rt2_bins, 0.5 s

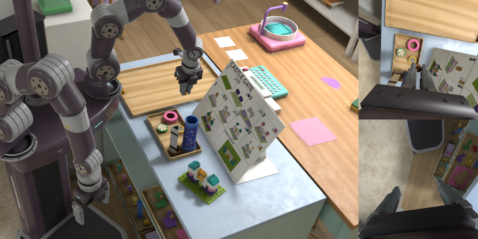R 323 -133 148, 0 0 -100, 0 100 0, 94. L 220 471 202, -13 8 -99, 47 88 1, 15. Base. Camera 985 -687 1325, -41 61 -68, 79 61 7

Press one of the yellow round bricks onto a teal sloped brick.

0 128 128 128 128 128 128 0 193 61 146 129 128 158 255 128 128 128
